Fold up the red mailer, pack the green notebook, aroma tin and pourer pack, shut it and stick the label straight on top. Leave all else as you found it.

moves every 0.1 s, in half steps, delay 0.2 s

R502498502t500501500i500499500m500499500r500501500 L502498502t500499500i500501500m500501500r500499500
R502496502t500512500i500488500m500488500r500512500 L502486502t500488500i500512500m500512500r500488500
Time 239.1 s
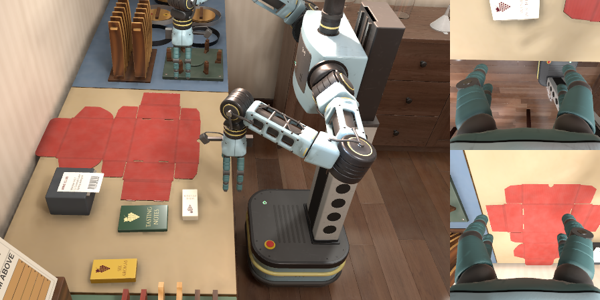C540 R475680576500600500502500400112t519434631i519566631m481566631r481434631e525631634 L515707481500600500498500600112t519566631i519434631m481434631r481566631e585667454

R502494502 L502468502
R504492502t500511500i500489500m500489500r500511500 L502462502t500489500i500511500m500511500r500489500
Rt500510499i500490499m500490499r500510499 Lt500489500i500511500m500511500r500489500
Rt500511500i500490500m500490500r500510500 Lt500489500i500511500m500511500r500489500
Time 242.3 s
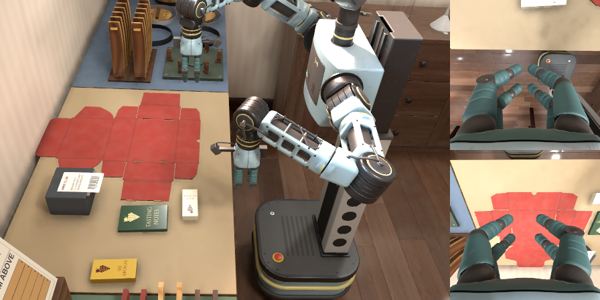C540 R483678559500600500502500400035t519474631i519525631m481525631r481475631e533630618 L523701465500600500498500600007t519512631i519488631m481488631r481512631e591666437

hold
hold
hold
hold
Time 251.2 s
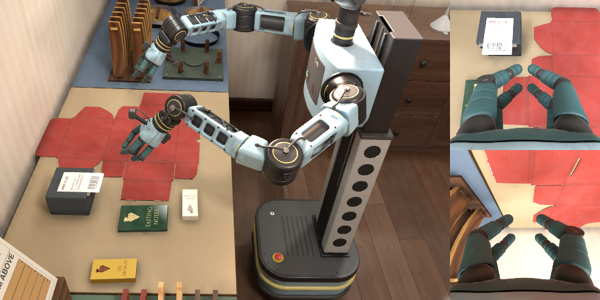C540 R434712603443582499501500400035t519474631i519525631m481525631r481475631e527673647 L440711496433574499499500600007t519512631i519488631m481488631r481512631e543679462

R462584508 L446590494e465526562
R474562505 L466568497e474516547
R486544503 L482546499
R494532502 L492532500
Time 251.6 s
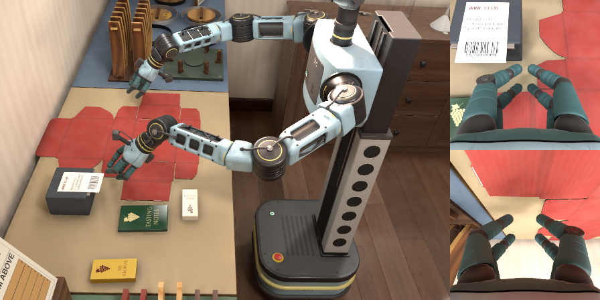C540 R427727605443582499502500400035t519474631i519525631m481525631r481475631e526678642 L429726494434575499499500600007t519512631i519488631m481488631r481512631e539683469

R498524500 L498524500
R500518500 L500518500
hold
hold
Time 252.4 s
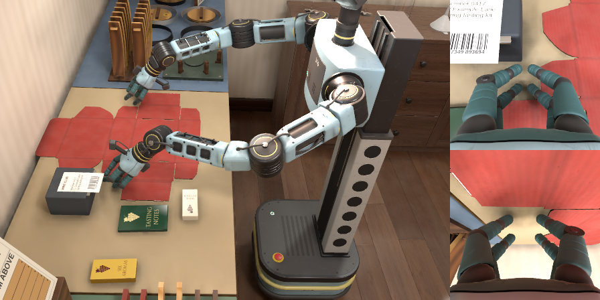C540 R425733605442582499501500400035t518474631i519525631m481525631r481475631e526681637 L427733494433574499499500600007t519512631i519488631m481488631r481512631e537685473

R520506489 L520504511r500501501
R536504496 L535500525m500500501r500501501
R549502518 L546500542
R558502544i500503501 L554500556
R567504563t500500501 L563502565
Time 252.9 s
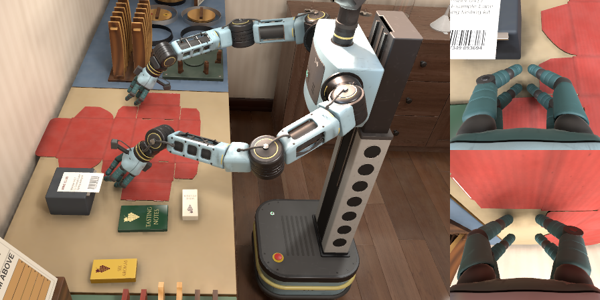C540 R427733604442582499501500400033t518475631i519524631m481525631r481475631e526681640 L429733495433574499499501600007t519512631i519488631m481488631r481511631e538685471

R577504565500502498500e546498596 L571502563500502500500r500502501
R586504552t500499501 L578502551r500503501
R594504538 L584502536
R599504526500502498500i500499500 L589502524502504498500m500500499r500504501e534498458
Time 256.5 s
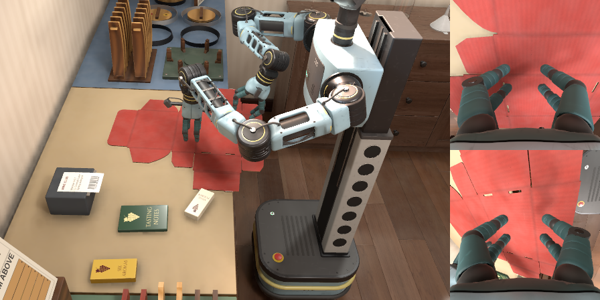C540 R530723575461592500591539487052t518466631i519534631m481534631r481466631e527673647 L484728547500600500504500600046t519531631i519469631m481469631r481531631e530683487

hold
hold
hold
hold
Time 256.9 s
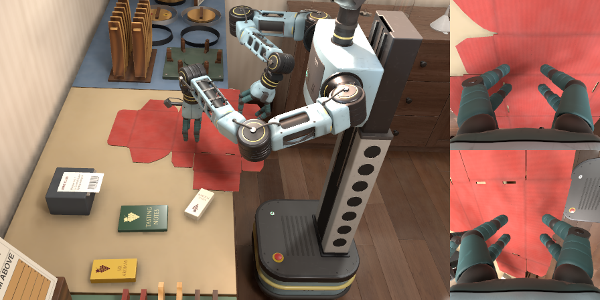C540 R533723572462593501593538497052t518466631i519534631m481534631r481466631e525671642 L484728547500600500504500600046t519531631i519469631m481469631r481531631e530683487

R500500498
L502500498
hold
R502500498
hold
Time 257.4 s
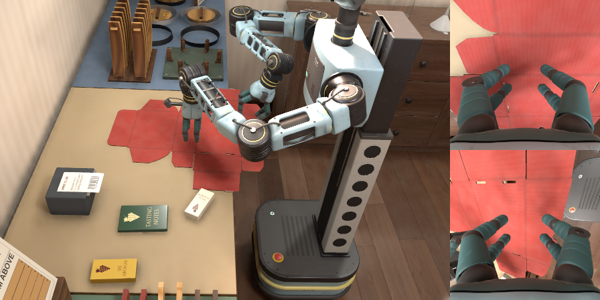C540 R533723572463593501593537496052t518466631i519534631m481534631r481466631e525671641 L484728547500600500504500600046t519531631i519469631m481469631r481531631e530683487

L502498500
hold
B499500500
B490501500
B477501499
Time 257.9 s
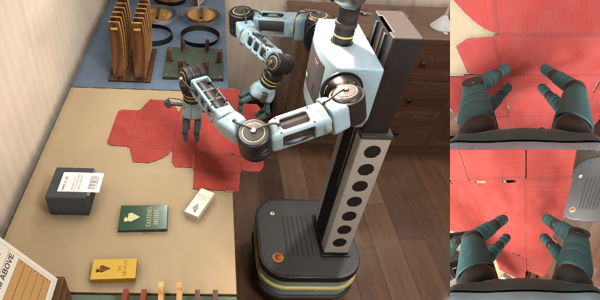C540 R533723572463593501593537496052t518466631i519534631m481534631r481466631e525671641 L484728547500600500504500600046t519531631i519469631m481469631r481531631e530683486

B467502499
B469502499
B481501500
hold
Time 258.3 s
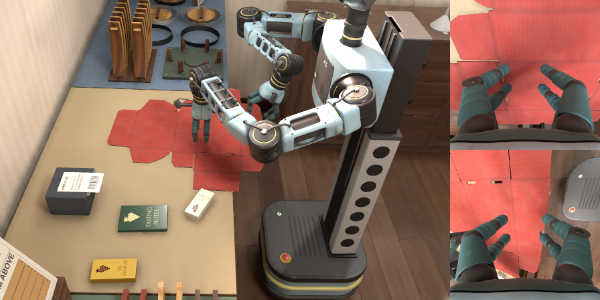C540 R546723571462592501592538496052t518466631i519534631m481534631r481466631e537671641 L497727547499600500504500600046t519531631i519469631m481469631r481531631e542683486

hold
R492504502500500498500
hold
hold
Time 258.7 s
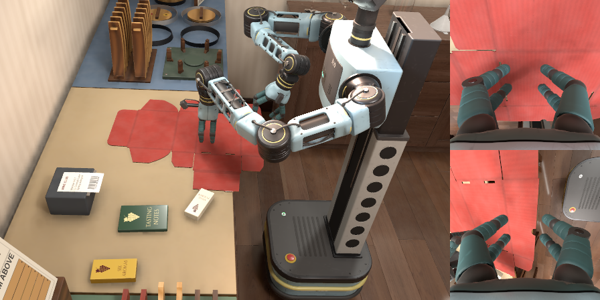C540 R545724571463593501593537496052t518466631i519534631m481534631r481466631e538671641 L496729547501600500504500600046t519531631i519469631m481469631r481531631e543683486

hold
hold
R498500500
hold
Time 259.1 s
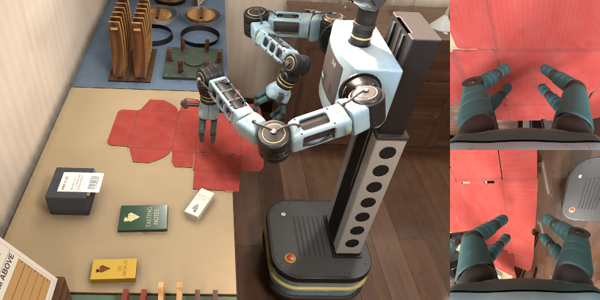C540 R546723571463593501593537496052t518466631i519534631m481534631r481466631e538671641 L498728547500600500504500600046t519531631i519469631m481469631r481531631e543683486

hold
R496532494 L496520492
R487564489 L487540487500498500500
R485582489500498500500 L487552487
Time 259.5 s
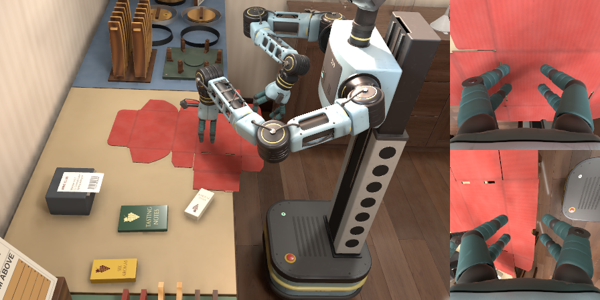C540 R546724571463593501593537496052t518466631i519534631m481534631r481466631e538671641 L497728547500600500504500600046t519531631i519469631m481469631r481531631e543683486

R488578493 L492548490
R476554499 L500534496
R460528502
R462498502
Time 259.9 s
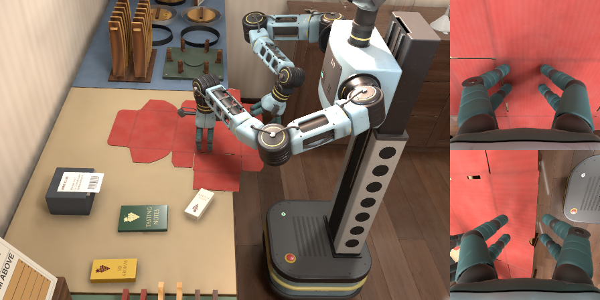C540 R543736570463593502593537497052t518466631i519534631m481534631r481466631e539675640 L495735545500600500504500600046t519531631i519469631m481469631r481531631e544686486

R472478501
R482464501 Li500499501r500500501
R482456501
R478452501 L502512500500500500500m500499501
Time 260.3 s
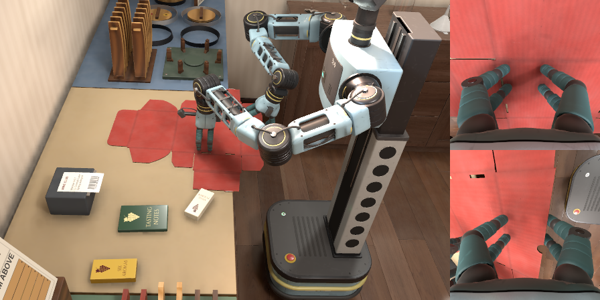C540 R539736570463593501593537497054t518466631i519536631m481536631r481466631e539676642 L495735545500600500504500600046t519531631i519469631m481469630r481531631e544686486

R474450499t500501500i500498500m500498500r500501500 Lr500501501
R466452499500502498500t500506499i500490499m500489499r500509499
R460456498500502494500t500512498i500479497m500479497r500519497
R454460498500502490500t500520495i500465492m500465492r500531491
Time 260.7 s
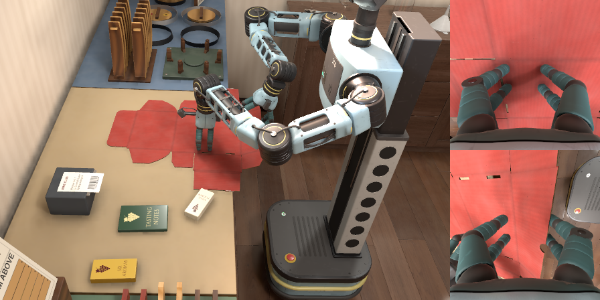C540 R536729570463593501593537498057t518467631i519540631m481540631r481466631e539672643 L495735545500600500503500600047t519531631i519468631m481469631r481530631e544686486

R452464500499500488500t500519495i500466490m500465490r500529489 Lm500499501
R448468500499500488500t500493502i500504501m500503501r500489502
R442474501499500488500t500487504i500514504m500513504r500480506
R428486501500500490500i500521505m500520505
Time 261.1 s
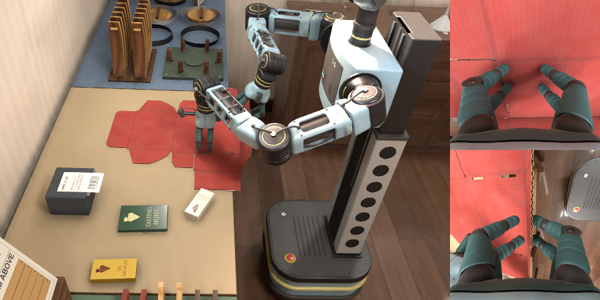C540 R528723570469595501595531497011t518485627i519513626m481514627r481494624e540669645 L495735545500600500503500600046t519531631i519469631m481470631r481531631e544686486

R418502504500500492500i500514503m500512503 Lm500498501
R418516504
R430526503
R442534503i500498500m500496500 Lm500497501
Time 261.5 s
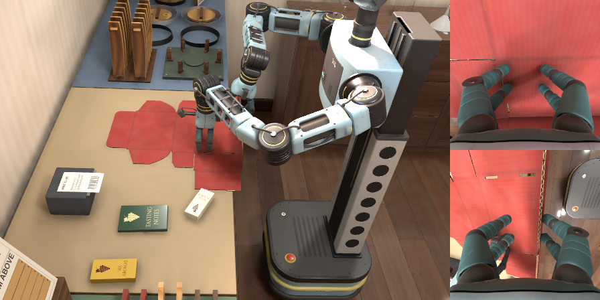C540 R518721570474597501597526497047t518472631i519535632m481536632r481473631e540668646 L495735545500600500503500600046t519531631i519469631m481470631r481531631e544686486

R454542502i500496499m500494499
R464544502i500494499m500492499
R474542501i500493499m500491499
R478540503i500491499m500488499 Lm500497501
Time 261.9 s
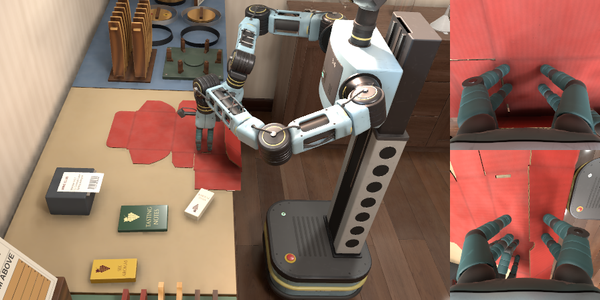C540 R509726571475597500597525497049t518471631i519537632m481538631r481472631e539670645 L495735545500600500503500600046t519531631i519469631m481470631r481531631e544686486

R484534503i500489500m500486499 Lm500497501
R498514502i500487500m500484499 Lm500497501
R516490501i500487500m500483500
R534474501i500487500m500483499 Li500501500
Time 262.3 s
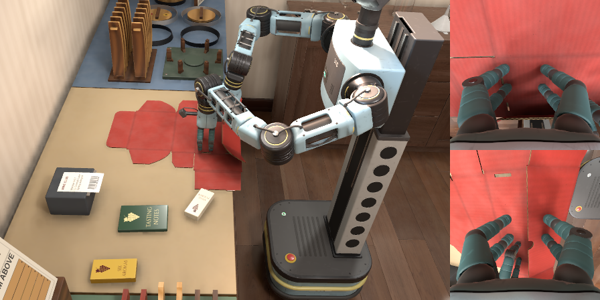C540 R509727571477597500597523498048t518471631i519536630m481536630r481472631e539671644 L496735545499600500503500600047t519531631i519468631m481469631r481532631e544686487

R552464498t500503500i500492500m500491500r500502500e503478512
R568466497t500502500i500497500m500497500r500504500e500478508
R576478497t500506499i500495498m500495498r500510498 Le502504498
R564492497500500498500m500496498
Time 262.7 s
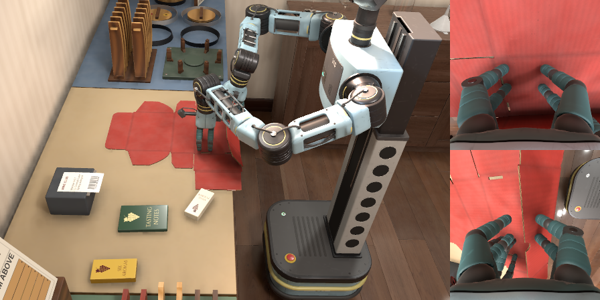C540 R514724571475597501597525497035t518473631i519523631m481525631r481472631e540670645 L496735545500600500503500600048t519531631i519467631m481468631r481531631e544686486

R542500498500500494500t500506499i500494498m500494498r500509498 Li500503499
R526506499500500492500t500505499i500494499m500494499r500506499
R518508499500500490500t500505499i500493499m500493499r500506499
R516508499500500490500t500505499i500493499m500492499r500507499 Li500501500m500499500
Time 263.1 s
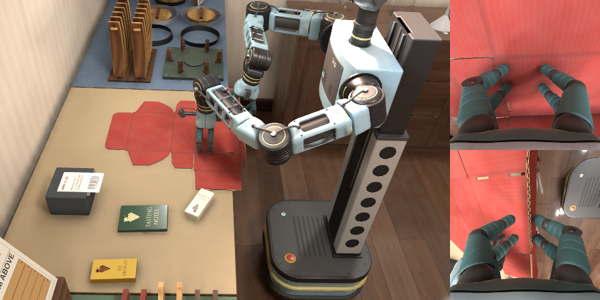C540 R523722570476597500597524497023t518479630i519518629m481520629r481483629e540668646 L496735545500600500503500600046t519531631i519469631m481468631r481531631e544686486

R514508499500500490500t500506499i500492498m500492498r500507498 Li500499500
R514508499500500492500t500506499i500492498m500492498r500508498 Lr500501500
R514508497500500492500t500507499i500492498m500492498r500508498
R514508497500500492500t500506499i500492498m500492498r500508498 Li500499501
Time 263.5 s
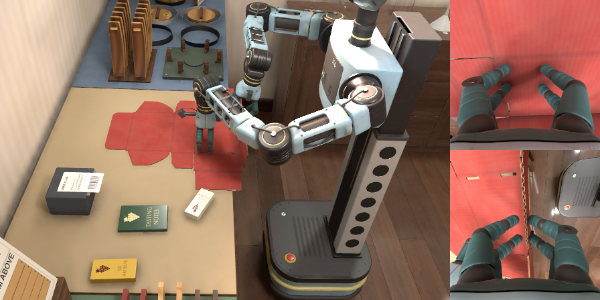C540 R526723570480598500598520497010t518485629i519511628m481513628r481489628e540669646 L496735545500600500503500600045t519531631i519470631m481468631r481531631e544686486

R514508497500500492500t500507498i500492497m500491497r500508497 Lm500500501
R512506499t500506498i500491497m500490497r500510496
R510506500500500496500t500507498i500490496m500489496r500512495
Ri500489495m500488495r500512495 Li500498501
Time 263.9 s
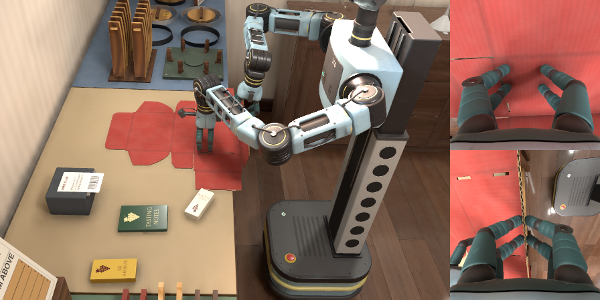C540 R528724570484599500599516497000t518491628i519506627m481508627r481493627e540669646 L496735545500600500503500600045t519531631i519470631m481468631r481531631e544686486

Rt500507498i500487494m500487494r500513494 Lm500501501
Rt500508497i500486493m500485493r500514493 Lr500501501
Rt500509496i500485492m500484492r500515492
Ri500484491m500483491r500516491 Lt500500501
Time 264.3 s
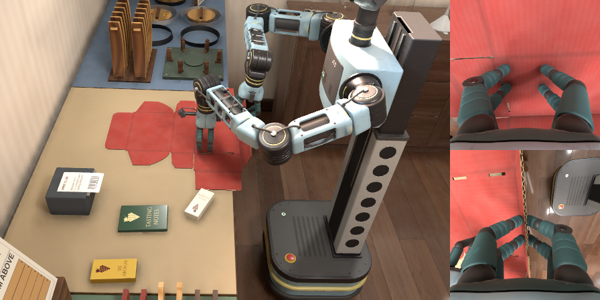C540 R529724570486599500599514497000t518492628i519506627m481508628r481494627e540670646 L496735545500600500503500600045t519531631i519470631m481468631r481531631e544686486

Rt500510495i500483490m500482490r500517491 Lm500501501
Rt500511495i500482490m500481489r500518490 Li500497500
Rt500511494i500481488m500480488r500519489
Rt500512494i500480488m500479488r500520489 Lm500502501
Ri500479487m500478487r500521488 Li500499500
Rt500513493i500478486m500477486r500522487 Lt500500499i500501500m500502500
Rt500514493i500477485m500476485r500523486 L500510498
Rt500514492i500476484m500475484r500524485 L500498498r500501500
Rt500515492i500475483m500474483r500524484 L500482498i500501500
Ri500474482m500473482r500525483 L500466500i500501500
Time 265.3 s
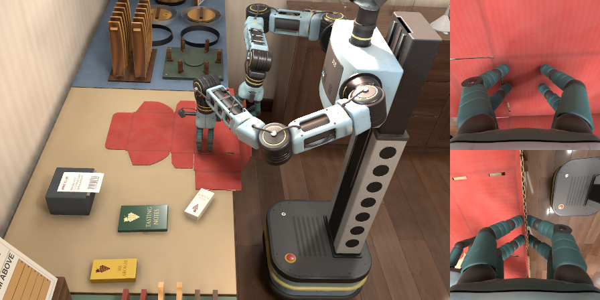C540 R529724570486599500599514497000t518492628i519505627m481507628r481494627e540670647 L496735545500600500503500600047t519531631i519468631m481468631r481532631e544686486

R504502498t500516491i500474481m500473481r500526482 L502454500
R512502497502502500500i500473480m500472479r500527481 L504462500m500499500r500499500
R520502495502504500500t500517490i500472479m500471479r500528480
R524502495502506500500t500518489i500471478m500470477
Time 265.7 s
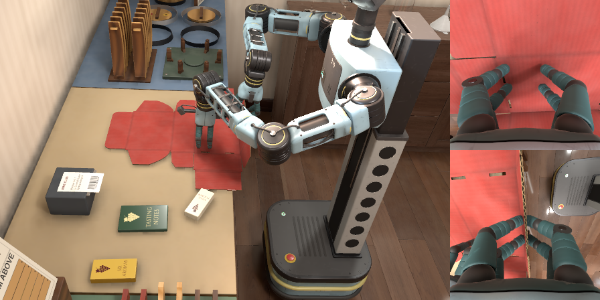C540 R529725570486599500599514497000t518492628i519505627m481507628r481495627e540670647 L495732545500600500503500600046t519531631i519468631m481470631r481532631e544685486

R526502495500506500500t500519489i500470477r500529478
R520500497
hold
R506500500500502498500i500470476m500469476r500530478
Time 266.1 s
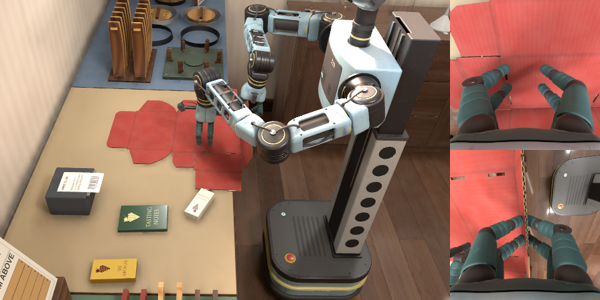C540 R532725570485599501599515494000t518492627i519505627m481507628r481495627e540670645 L495729545500600500503500600046t519531631i519469631m481469631r481531631e543684486

hold
hold
L489490478514496503500t500503501i500498500m500497500r500503500
L478480457528494507500t500505501i500495500m500494500r500505500
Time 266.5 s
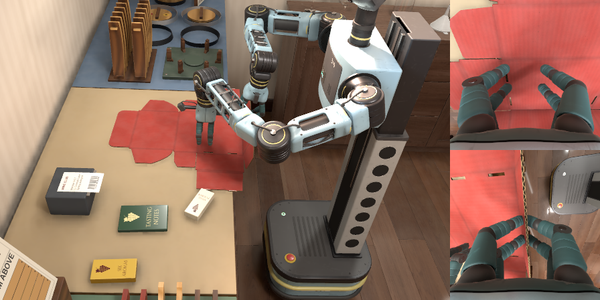C540 R533725569486599500599514493000t518492627i519505627m481507628r481495627e540670645 L495729545500600500503500600046t519531631i519469631m481469631r481531631e543684486

L467470437540492510500m500495500
L465466429545490512500t500504500i500496500m500496500r500504500
L463466424545490512500
L463468424545490512500
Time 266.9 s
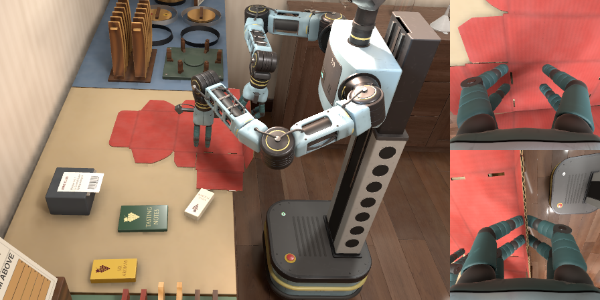C540 R533725569486599500599514493000t518492627i519505627m481507628r481495627e540670645 L492726539496599515501485599054t519536632i519465631m481465631r481535631e548685475

L461470424547490512500i500499500
L459476428551488512500e546510444
L453486436554484510500
L448496444558482509500
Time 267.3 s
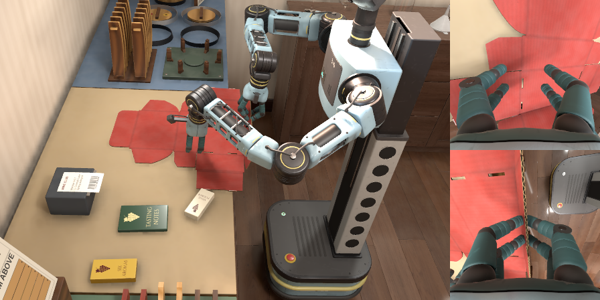C540 R533725569486599500599514493000t518492627i519505627m481507628r481495627e540670645 L485721527488591539497460592057t519537631i519464631m481464631r481537631e556687464

L440504453560480509500
R500502502502498502500 L438512457562478509500
R494506508502494510500 L436516459564478509500
R491510514501488520500 L436520461566476507500
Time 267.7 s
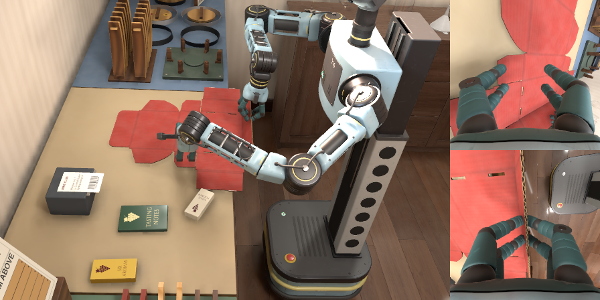C540 R533725569486599500599514493000t518492627i519505627m481507628r481495627e540670645 L478719519481576562493436577058t519537631i519463631m481464631r481537631e560690461

R495516514501488528500 L436524461566476507500
R505520512501492532500 L440526465562478507500
R512520505501496534500 L459522476544484506500
R514518503501498532500 L478514489526490505500
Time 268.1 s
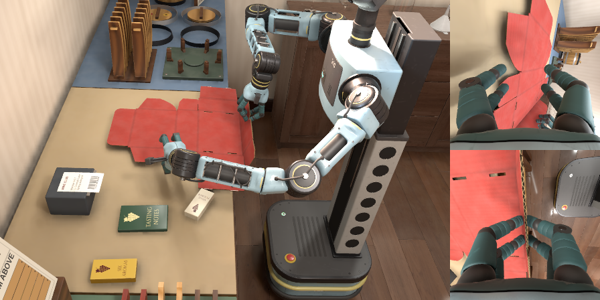C540 R532726570478597500597522497000t518492627i519505627m481507628r481495627e540670647 L467721513469549582488413548058t519537631i519463631m481463631r481537631e560697465

R512514501501500524500t501518490m500469475r500529479
hold
hold
hold
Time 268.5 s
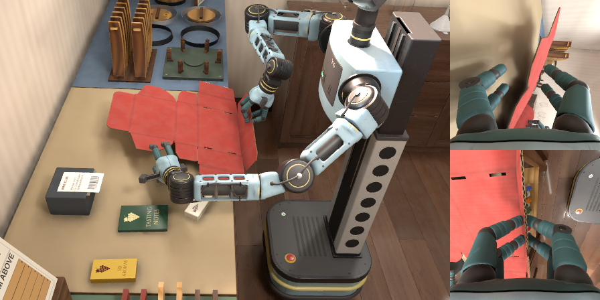C540 R533728571461592500592539499000t518492627i519505627m481507627r481495627e540671646 L461724510462531587488405528058t519537631i519463631m481463631r481537631e558699471

R500502502
hold
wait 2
L502498504
hold
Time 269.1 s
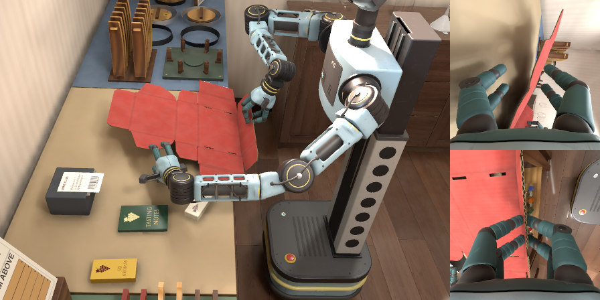C540 R533729571459591500591541499000t519492627i519505627m481507627r481495627e540671645 L461724510462531587488405528058t519537631i519463631m481463631r481537631e558700471

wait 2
L495502524i500501500m500501500
L486506545t500494499i500509499m500509499r500491499
L479510563t500495500i500505500m500505500r500495500
Ri500469475 L477510569t500495500i500504500
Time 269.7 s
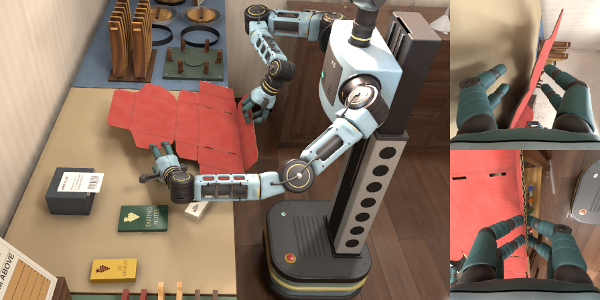C540 R533729571459591500591541499000t519492627i519505627m481507627r481495627e540671645 L461724512462531587488405528057t519537631i519464631m481464631r481537631e557700472

L479508573t500494500i500509499m500509499r500491499
L485504575t500499500i500501500m500501500r500499500
L487502575i500499500m500499500
R500502502500500498500 L491500572t500499500i500500501m500500501r500499500
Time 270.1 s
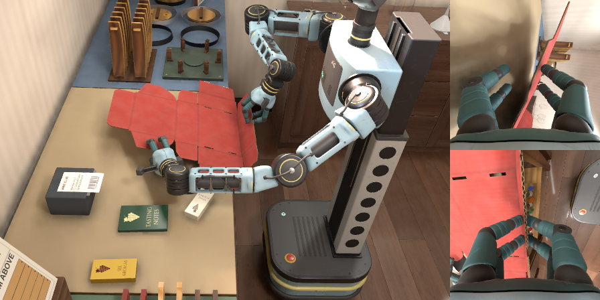C540 R533729571459591500591541499000t519492627i519505627m481507627r481495627e540671645 L457726521462530587488405528046t519532631i519469631m481469631r481531631e554700477

R496498502500500492500 L500498552498502510500i500500501m500500501r500499500
R492496502501500484500 L511498532497504520500t500499500i500501500m500501500r500499500
R488494503501500478500 L521496513495508530500t500496499i500506499m500506499r500494499
R486494503501500474500 L524494507495508532500t500499500i500501500m500500499r500501500e521520483
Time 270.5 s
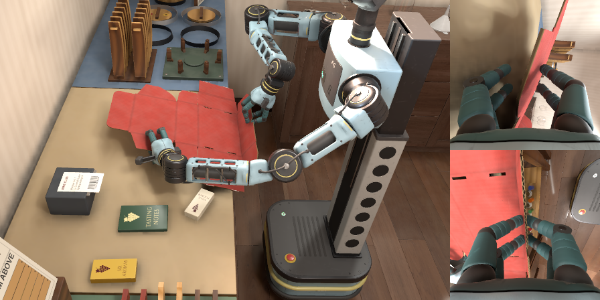C540 R533728571461592500592539499000t519492627i519505627m481507627r481495627e540671646 L455726533462530587490405529042t519530631i519471631m481471632r481528631e553702482

R484494503501500472500t500517491m500468475 L524492505497508534500r500501500
R484494503501500472500 L522492505497508532500i500498500m500498500
R488496503499500480500 L516494503499506524500
hold
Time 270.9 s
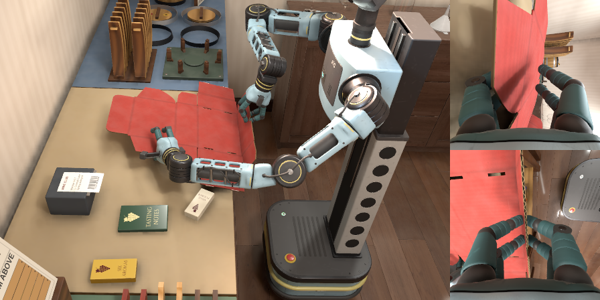C540 R532727571472596500596528499000t519492627i519505627m481507627r481495627e540670647 L458725534461526588506405531038t519528631i519473631m481473631r481527631e556704480

hold
L504498502500502502500
hold
hold
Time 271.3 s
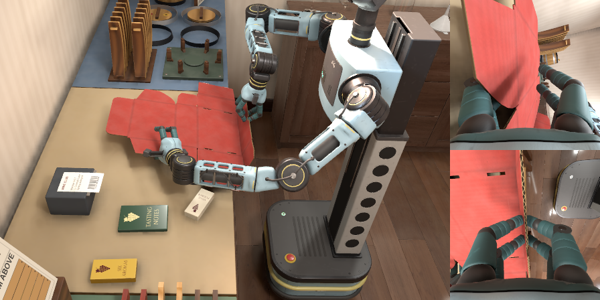C540 R530726571481598500598519499000t519492628i519505627m481507627r481495627e540670647 L460725534460523589517406531040t519529631i519472631m481472631r481528631e558706479

hold
Rt500509496i500483489m500482489r500516491
Rt500501500i500501500m500499500r500499500
Rt500498500i500502500m500502500r500498500
Rt500496500i500504500m500504500r500496500
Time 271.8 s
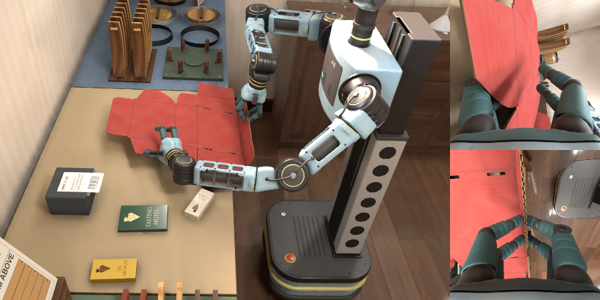C540 R530726571481598500598519499000t519492628i519505627m481507628r481494627e540670647 L460725534461522589517407531040t519529631i519472631m481472631r481528631e558706479

Rt500488501i500513501m500511501r500487502
Rt500477503i500530503m500528502r500469503
Rt500463503i500538503m500536503r500462503
Rt500459502i500541502m500541502r500458502
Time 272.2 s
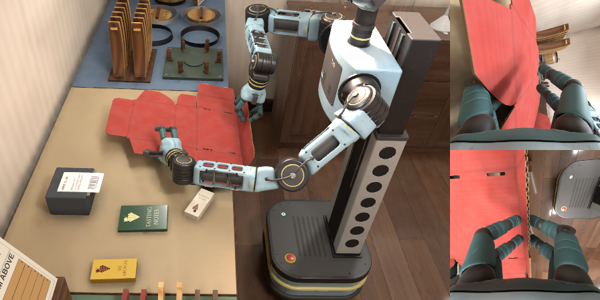C540 R530727571481598500598519499013t519485629i519513628m481514629r481487628e540671648 L460725534461522589517406531041t519529631i519472631m481472631r481528631e558706479

Rt500465500i500535500m500535500r500465500
hold
Rm500513499
Rt500497500i500506500r500494500
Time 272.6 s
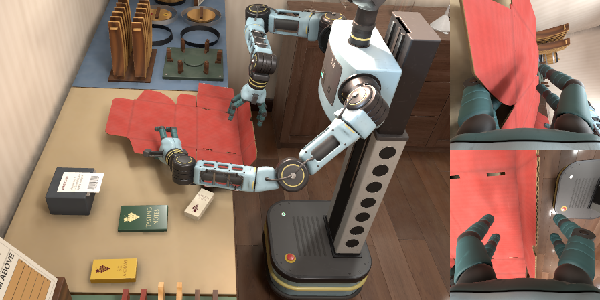C540 R530727571481598500598519499107t519437631i519560632m481560632r481440632e540671648 L460725534461522589517406531041t519529631i519471631m481472631r481528631e558706479

Rt500499500i500503500r500497500
R498476500500500498500m500501500
R488434503500500494500
R466408503501500488500
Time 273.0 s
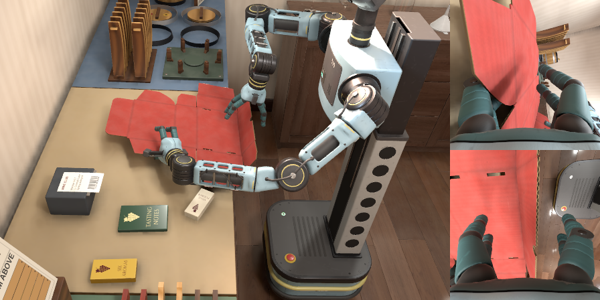C540 R530727571481598500598519499112t519434631i519566631m481566631r481434631e540671648 L460725534461522589517406531041t519529631i519471631m481472631r481528631e558706479

R436414509501500482500
R406438512501500476500
R379468517499500474500
R389486517499500478500
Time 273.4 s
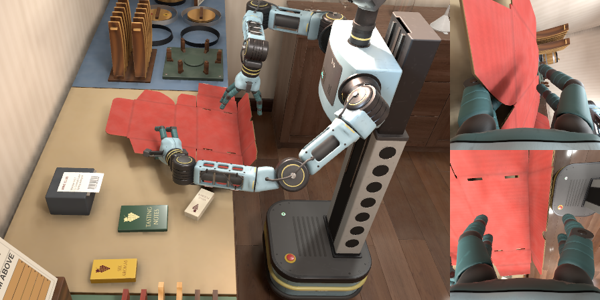C540 R524714572488599500599512499112t519434631i519566631m481566631r481434631e540666647 L460725534461522589517406531041t519529631i519471631m481472631r481528631e558706479

R425496513
hold
hold
hold
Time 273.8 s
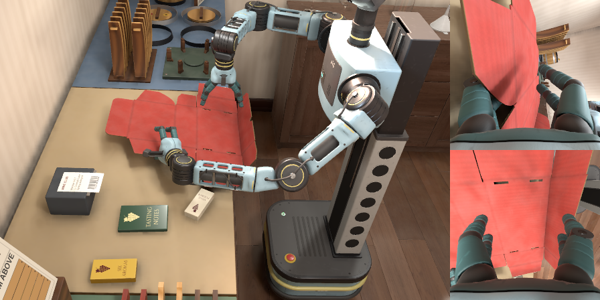C540 R508712574500600500600500499112t519434631i519566631m481566631r481434631e539665644 L460725534461523589517406531041t519529631i519471631m481472631r481528631e558706479

hold
R494542500500498500500
R490582502500494500500 Li500501501
R488610503500492500500e502544498
